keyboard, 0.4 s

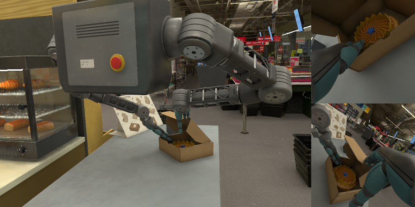R 112 311 1202, 7 93 37, 18 -37 91, 96, tips 15 -13 123, 21 106 124, 4 107 125, -12 106 122. L -12 488 1412, -13 99 -4, -90 -13 -42, 30, tips 56 -104 74, 27 -143 97, 4 -153 101, -20 -140 102. Base. Camera 1344, -1 17 99, 100 4 0

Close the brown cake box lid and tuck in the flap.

L> d65 f9 s2 e15 j1 x1 middle -1 -2 -2 ring 2 -3 -3
